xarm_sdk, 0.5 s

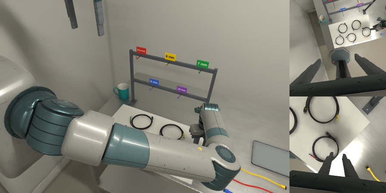R 594 -484 72, 0 0 -100, 64 -77 0, 35. L 443 10 640, 0 0 -100, 0 -100 0, 128. Camera -92 -582 917, 67 41 -62, 53 -85 0
right.set_servo_cartesian([594.3, -484.0, 72.3, -179.8, -0.1, 40.0])
right.set_gripper_position(233)
left.set_servo_cartesian([442.7, 9.7, 639.8, -180.0, 0.1, 0.0])
left.set_gripper_position(850)

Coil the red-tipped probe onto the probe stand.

right.set_servo_cartesian([597.4, -484.4, 17.7, -180.2, 0.0, 40.0])
left.set_servo_cartesian([442.9, 9.7, 639.7, -180.0, 0.0, 0.0])
